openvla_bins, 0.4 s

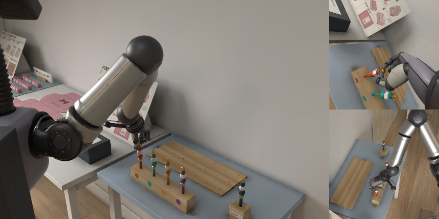R -88 134 1219, 1 91 41, 38 -38 84, 4, tips 14 26 91, 15 48 92, 6 37 59, -8 34 52. Base. Camera 764, -1 -91 -41

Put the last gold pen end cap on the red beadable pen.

128 113 122 133 121 123 57 128 122 128 127 137 128 128 128 129 128 128 129 128 128 128
